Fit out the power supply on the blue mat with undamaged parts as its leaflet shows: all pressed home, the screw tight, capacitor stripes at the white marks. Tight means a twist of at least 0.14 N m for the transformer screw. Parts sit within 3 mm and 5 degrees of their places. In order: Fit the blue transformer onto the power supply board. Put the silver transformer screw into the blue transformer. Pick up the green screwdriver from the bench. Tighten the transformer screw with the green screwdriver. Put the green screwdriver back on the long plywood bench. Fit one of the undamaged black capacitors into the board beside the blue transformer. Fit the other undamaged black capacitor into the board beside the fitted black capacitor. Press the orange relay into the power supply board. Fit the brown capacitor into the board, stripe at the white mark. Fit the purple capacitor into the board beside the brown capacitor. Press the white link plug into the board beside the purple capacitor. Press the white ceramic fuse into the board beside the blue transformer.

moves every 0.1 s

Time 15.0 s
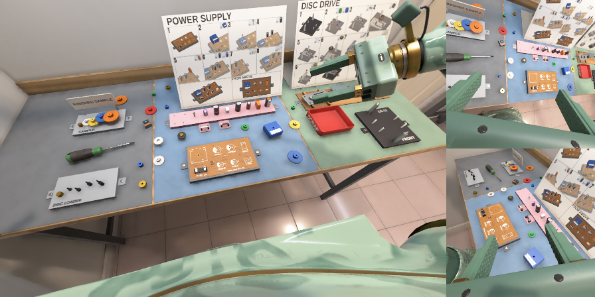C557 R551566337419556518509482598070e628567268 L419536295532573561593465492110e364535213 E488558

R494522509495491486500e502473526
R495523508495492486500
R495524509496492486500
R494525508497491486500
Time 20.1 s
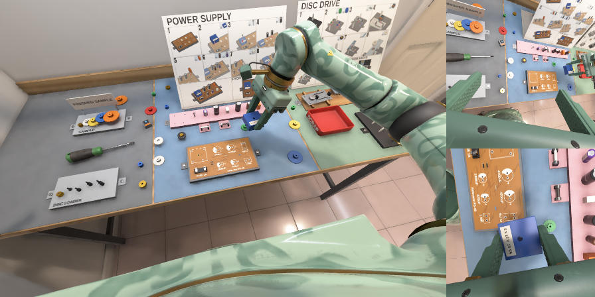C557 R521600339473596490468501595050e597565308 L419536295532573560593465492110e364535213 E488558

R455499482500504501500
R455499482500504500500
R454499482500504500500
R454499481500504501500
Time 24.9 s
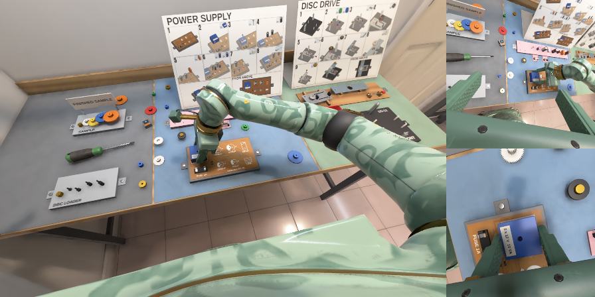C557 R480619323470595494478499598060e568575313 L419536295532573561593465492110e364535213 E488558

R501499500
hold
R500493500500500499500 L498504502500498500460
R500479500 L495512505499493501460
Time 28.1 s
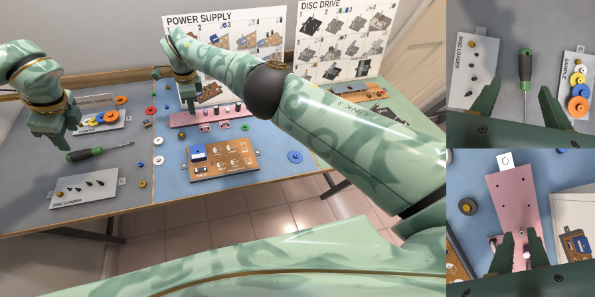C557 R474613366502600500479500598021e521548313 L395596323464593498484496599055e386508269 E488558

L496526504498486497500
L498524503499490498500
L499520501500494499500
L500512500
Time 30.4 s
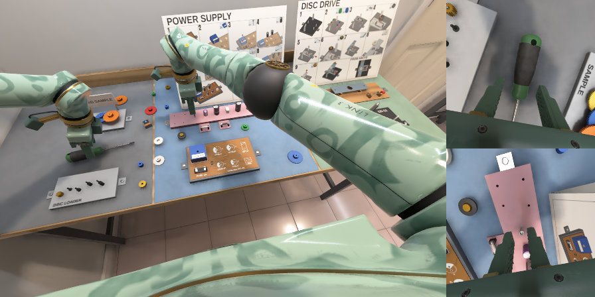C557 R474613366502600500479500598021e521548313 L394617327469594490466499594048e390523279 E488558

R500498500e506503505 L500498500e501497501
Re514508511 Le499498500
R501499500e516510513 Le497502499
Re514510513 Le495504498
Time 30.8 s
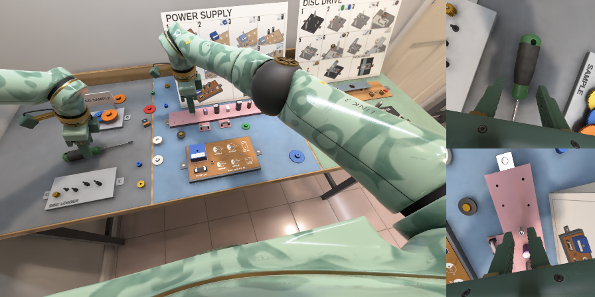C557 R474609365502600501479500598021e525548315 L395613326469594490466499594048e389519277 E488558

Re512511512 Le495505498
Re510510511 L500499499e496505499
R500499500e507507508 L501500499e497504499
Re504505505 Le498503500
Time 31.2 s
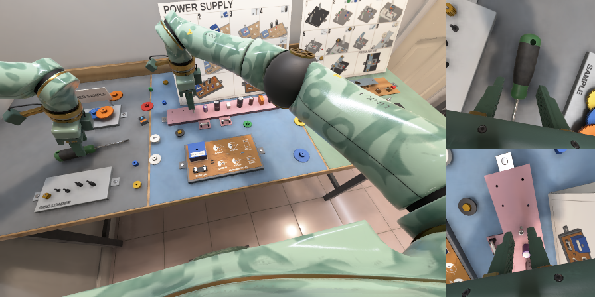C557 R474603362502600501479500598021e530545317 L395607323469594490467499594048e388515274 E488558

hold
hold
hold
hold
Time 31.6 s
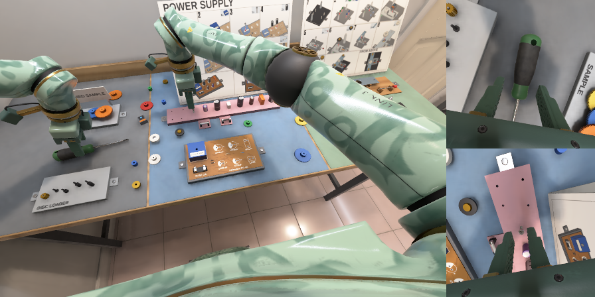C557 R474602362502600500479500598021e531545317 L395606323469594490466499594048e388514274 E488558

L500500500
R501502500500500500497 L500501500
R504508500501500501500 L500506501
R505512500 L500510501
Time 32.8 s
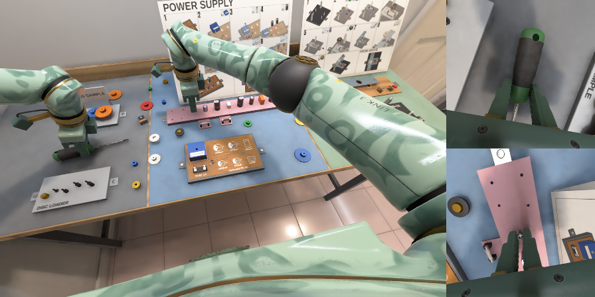C557 R476608362501600501479499598008e533549317 L395611324469594490466499594027e389518275 E488558

L500499499500500500490
R501496499 L500496500500500501490
R501487500 L500487500500500501490
R501478496 L501475500
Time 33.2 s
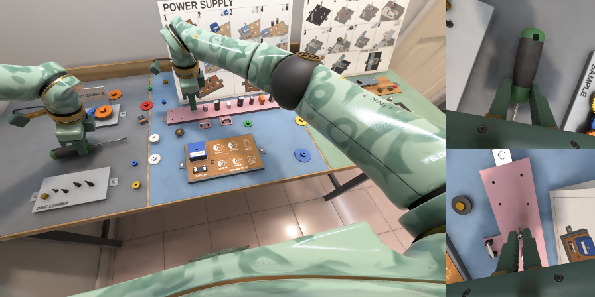C557 R476604362501600501479499598008e534548318 L395608324468594490466499594027e389516275 E488558

R502472485 L501465499
R504474471 L500462499
R507484459 L500466499
R508494451e528509504 L500476499499500500500
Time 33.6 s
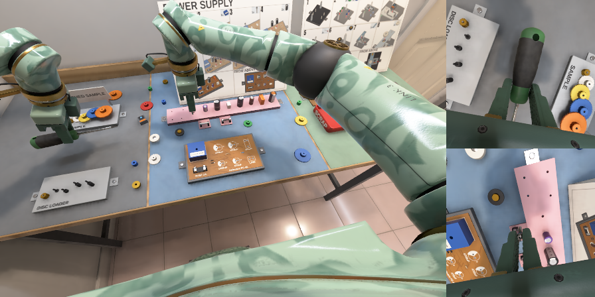C557 R478596348500600502479498598008e544545321 L395593324468594490466499594027e389507271 E488558

R508499448e523513502 L500488500e499497497
R507500449e517508501
R507501451e513502501
R506500457
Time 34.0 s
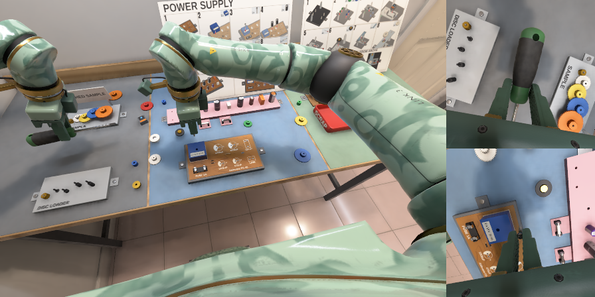C557 R481596327500600502479498598008e553548322 L395592324468594489466499594027e389506271 E488558

R505501466
R503501477
R502500489
hold
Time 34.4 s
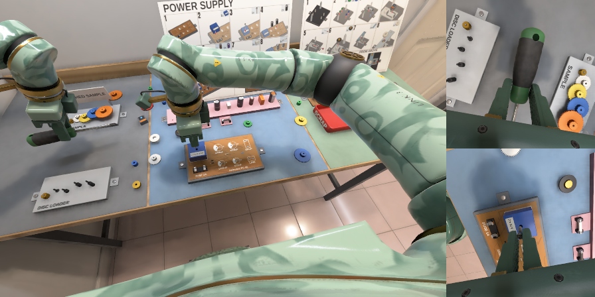C557 R482597319500600501479499598008e554550322 L395592324468594489466499594027e389506271 E488558

R500500499
hold
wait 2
R500501500
R501503500
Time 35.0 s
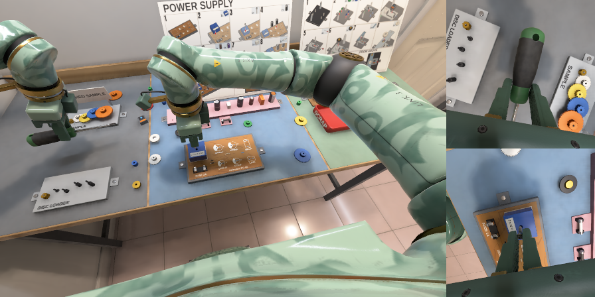C557 R482597319500600501479499598008e554550322 L395592324468594489466499594027e389506271 E488558

R501505500
R501506500
R501505500
R500505499
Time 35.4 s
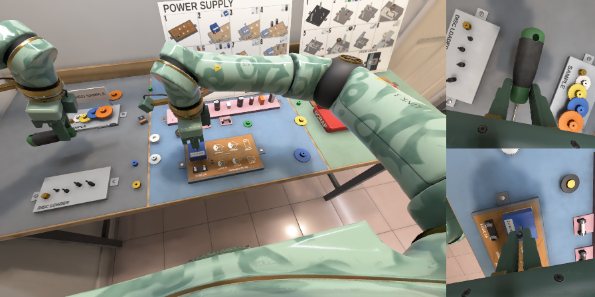C557 R482599319500600501479499598008e554551322 L395592324468594489466499594027e389506271 E488558

R500499499
hold
hold
hold
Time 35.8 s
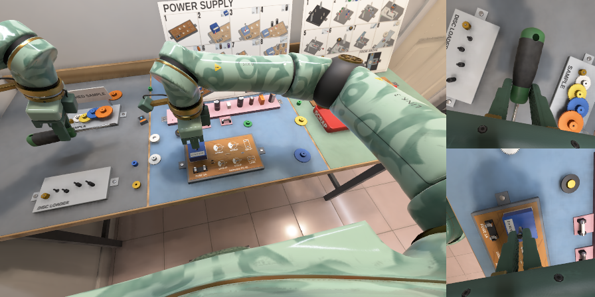C557 R482599319500600501479499598008e554551322 L395592324468594489466499594027e389506271 E488558

hold
R500500500
R500500500500510499500
R500499500500530499500e499501500
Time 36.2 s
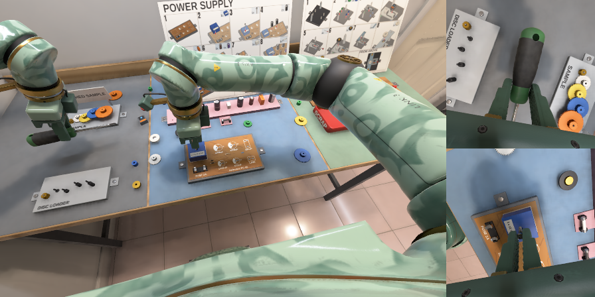C557 R482599319501600501491500600008e554551322 L395592324468594489466499594027e389506271 E488558

R500500499500546500500e500500500
R501500499500552500500e501501500
R501500499500553500500e500501500
R500500500500553499500e500500500
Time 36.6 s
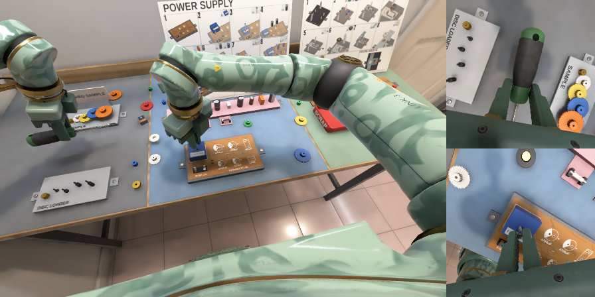C557 R482599319500600501564499577008e554551322 L395592324468594489466499594027e389506271 E488558

R500500500500552499500e499499500
R501500500500552499500e500500500
R501500500500553500500e501501500
R500500500500553500500e500500500
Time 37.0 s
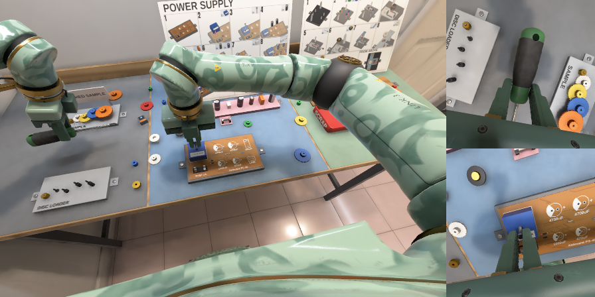C557 R482599319500600501600500508008e554551322 L395592324468594489466499594027e389506271 E488558

R500500500500553499500e500499500
R500500500500553499500e500500500
R500500499500553500500e500501500
R501500499500553500500e501500500
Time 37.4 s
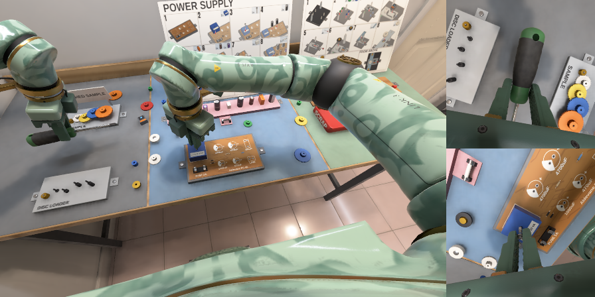C557 R482599319500600501575500433008e554551321 L395592324468594489466499594027e389506271 E488558

R501499500500542499500
R500499500500521499500
R500500499500506500500
hold
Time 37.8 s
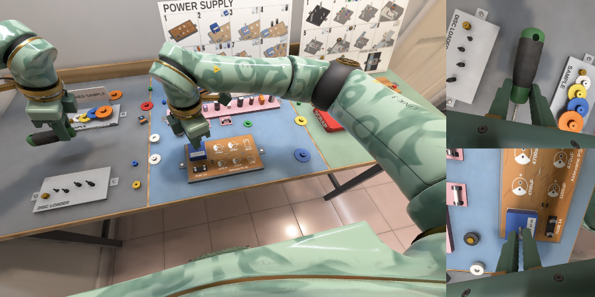C557 R482599319501600501552500415008e554552321 L395592324468594489466499594027e389506271 E488558

hold
R500498499
R499497498
hold
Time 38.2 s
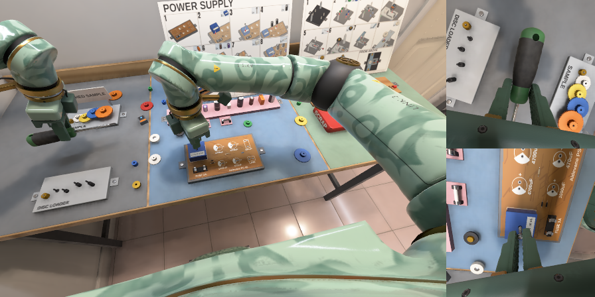C557 R482599319501600501552500415008e554552321 L395592324468594489466499594027e389506271 E488558

hold
R501501500
R501503500
R500505499
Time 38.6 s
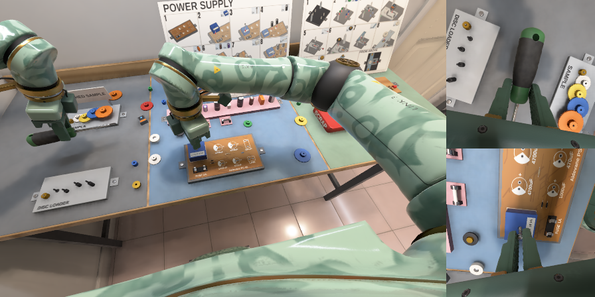C557 R482600319501600501552500415008e554552321 L395592324468594489466499594027e389506271 E488558

R500505499
R500505500
R501505500
R501505499
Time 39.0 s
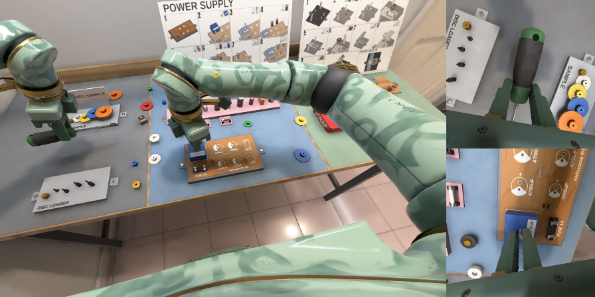C557 R482602319501600501552500415008e554554321 L395592324468594489466499594027e389506271 E488558

R500505499
R500505499e500499500
R500505500e501498501
R500504500e501498501
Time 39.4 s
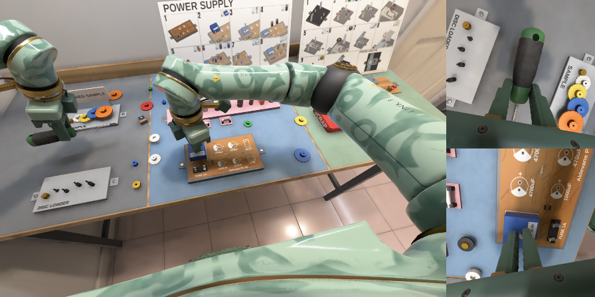C557 R482604319501600501552500415008e554554321 L395592324468594489466499594027e389506271 E488558

R500503499e501498500
R500499499e499500500
hold
hold
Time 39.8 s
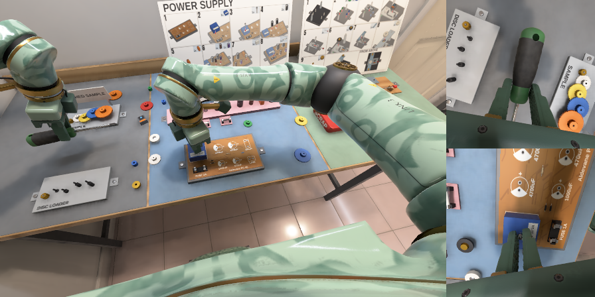C557 R482605319501600501552500415008e554554321 L395592324468594489466499594027e389506270 E488558

hold
hold
hold
R501499500500523500500e501500500
R501499500500541500500
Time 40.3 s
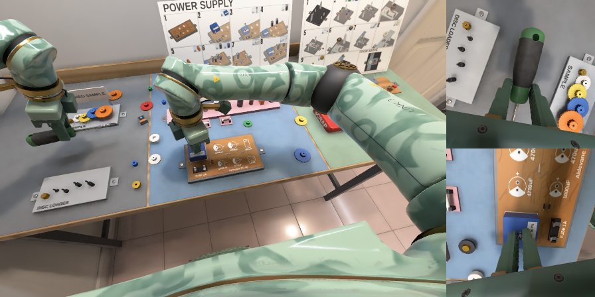C557 R482605319501600501540501408008e554554321 L395592324468594489466499594027e389506271 E488558

R501499499500530500500
R500500499
hold
R500500499500500500500
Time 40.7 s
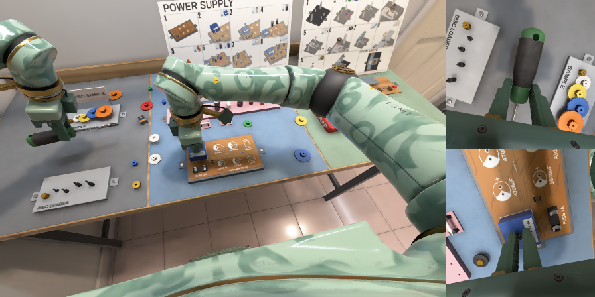C557 R482605319501600501515501401008e554556320 L395592324468594489466499594027e389506271 E488558

hold
R500499499500500500512
hold
hold
hold
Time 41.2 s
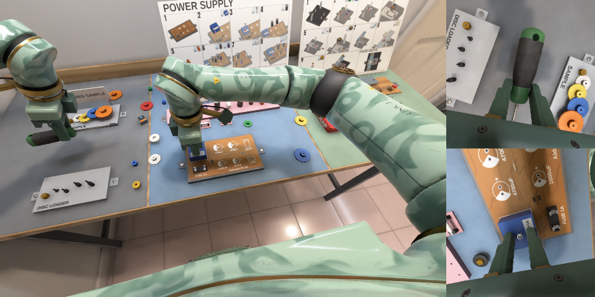C557 R482604319501600501515501401020e554556320 L395592324468594489466499594027e389506271 E488558

R501499500 L501498499
R501494500 L503493499501502499500
R500489499 L505487499501505497500
R500486499500499500500 L506485498503509495500
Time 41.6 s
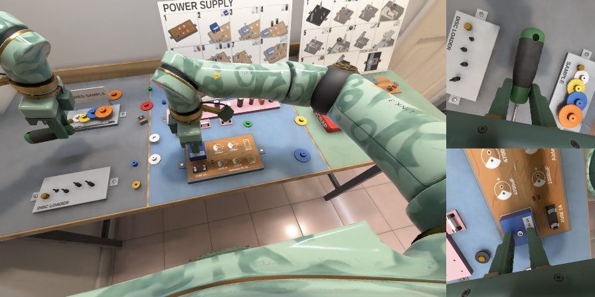C557 R482601319500600501515501401020e554554321 L397588324470595492471499596027e388505269 E488558

R500486499 L505486498504513494500
R500485500500499500500 L504487498505515493500
R500483500501498501500 L505489498505516493500
R501481499501497501500 L505489498505516494500
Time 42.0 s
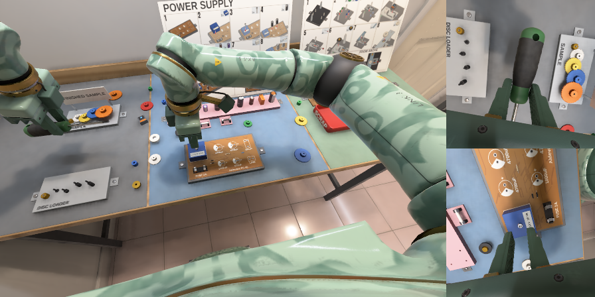C557 R482595319500600502517502402020e554550322 L399583323480598505494493600027e382503260 E488558

R501479499500496501535 L505489499506516495500
R500479499500496501500 L505490499507516495500
R500479499501496501500 L506491498507516495500
R500479500501496501500 L506491498507516495500
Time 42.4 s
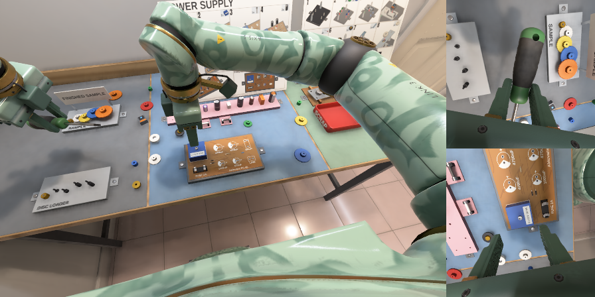C557 R482585319498600502523503403055e554544323 L401579323490598519517483597027e377504251 E488558

R501478500500495501500 L506492498507516496500
R500478500501495502500 L505492499508516497500e488511480
R500479499501495502500 L505492499508516497500
R500479499501495501500 L506492498508516497500
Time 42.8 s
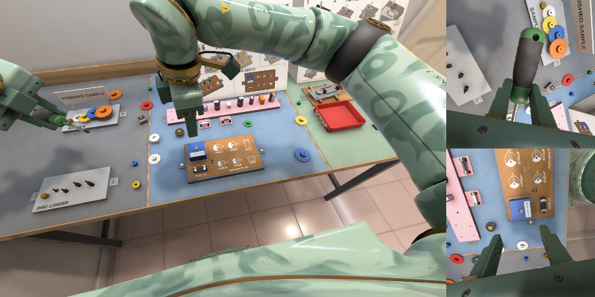C557 R482576319496600503531504405055e555538323 L404575322501595532539471587027e372507243 E488558

R500479499500494501500 L506493498509515498500
R500479499500494502500 L506494498510515498500
R500478500501495502500 L507494498510515499500
R499478500501495502500 L507493498510515499500
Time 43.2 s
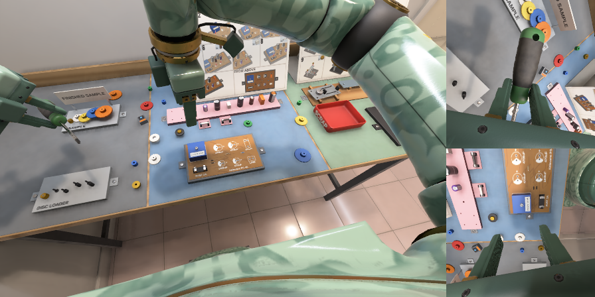C557 R482567319493600503538506408055e555532324 L406573321511589544557458571027e368512234 E488558

R498479499500494502500 L507493498511515500500
R497479499500494501500 L506495498511514500500
R496479499501494501500 L507495498511514500500
R496479499501494502500 L507495498512514500500
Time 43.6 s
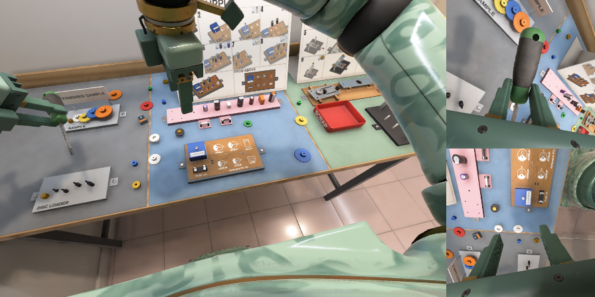C557 R480558319491599503547507412055e555526323 L409571321522581555571448548027e366518227 E488558

R496479499500494502500 L507495498512514501500
R493480499500494502500 L508496498512513502500
R490481499500494502500 L508496498513513502500
R490482498501494502500 L507496497513512502500
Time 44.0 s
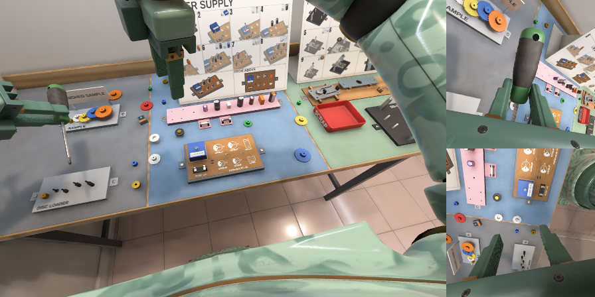C557 R477549318488599502554509417055e552520322 L412569320532570564580444522026e364525220 E488558

R489482498501494502500 L507496497513512502500
R488484498500494502500 L508497498514512502500
R486486499500494502500 L509497498514511503500
R483488499500494502500 L508497498515510503500
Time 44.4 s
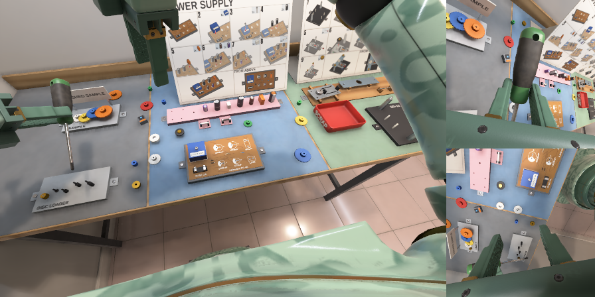C557 R471542318485599501562510422055e548515320 L416568319540558571584446496026e364531215 E488558

R482489498500494502500 L508497497515510503500
R482490498500495502500 L509497497515510504500
R481491498500495503500 L509498498515509504500
R480493498500495503500 L509498498515509504500
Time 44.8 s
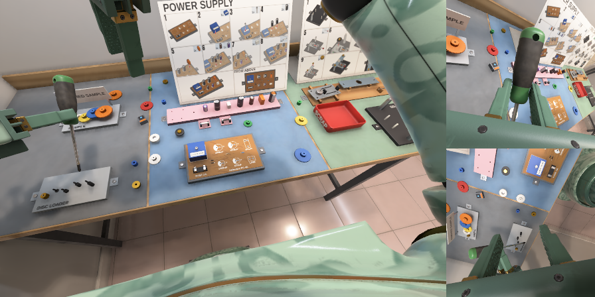C557 R462538318482598499568512427055e541512318 L419567318548543576585454473026e364535211 E488558

R480494498500495502500 L510498497516509504500
R480495498500495502500 L510499497516508504500
R480496498501495502500 L510498497516507504500
R483497499501496501500 L509498497515506503500
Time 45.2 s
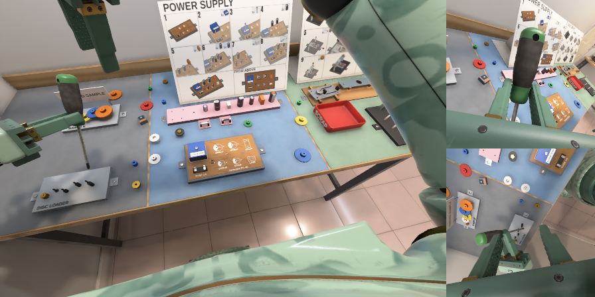C557 R453537317480598498573514433055e533510315 L424567317555528579583469454027e365537209 E488558

R486498499500497501500 L506499497513504503500e502506498
R486499498500497502500 L506499498513504504500e502514496
R485499498500497502500 L509499498515504505500
R484500498500497501500 L511498498517505505500
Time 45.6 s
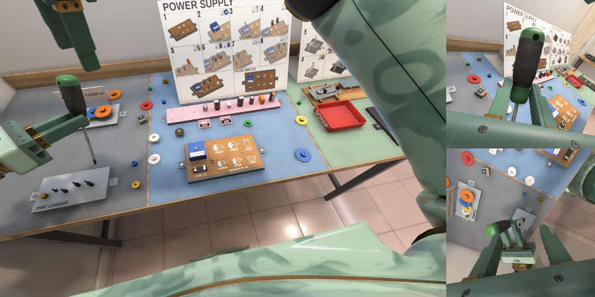C557 R447536316478598497576515436055e527509312 L427566316558514580582485444027e366544207 E488558

R485501498500498501500 L512498497518505505500
R488502498500498501500 L512499496518503504500
R493505499 L513499497517502504500
R496507499500499501500 L512499497515502504500
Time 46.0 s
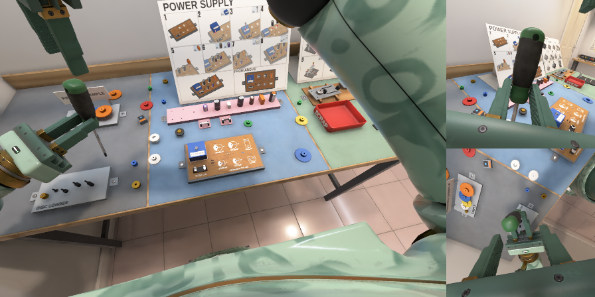C557 R442538316478597496577515438055e522510309 L432566315561498579579506439027e372565204 E488558

R496508499 L510499497512502504500
R497507499 L507500497509501502500
hold
R500500500 L501499500501500500500
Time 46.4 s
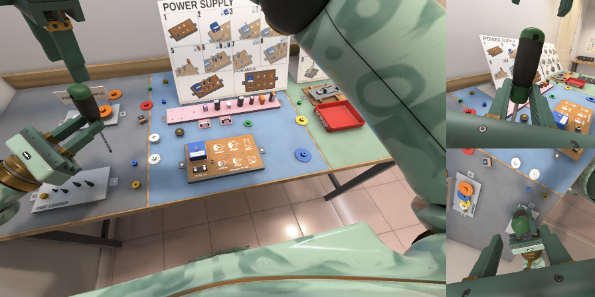C557 R441540316477597496577515438055e521512310 L435566315562491578578514439027e378575203 E488558

L501499500
hold
hold
R498512499500499500491
R496526499500499499500
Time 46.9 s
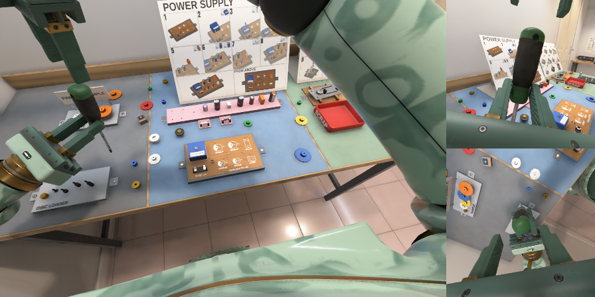C557 R441542316477597496578516439053e521513310 L435566315562491578578514439027e377575203 E488558

R493534498
R492536498
R493531498500501500500
R495523498
